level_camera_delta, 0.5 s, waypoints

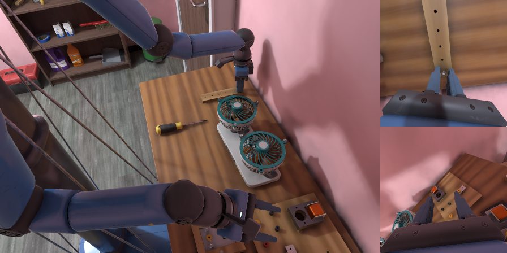R 129 582 198, 80 60 1, -26 36 -90, 51. L 148 736 820, 0 100 0, 8 0 100, 20. Base. Camera 768, -6 76 64, 100 8 0

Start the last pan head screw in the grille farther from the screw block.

L500496500500500500480 B500500500
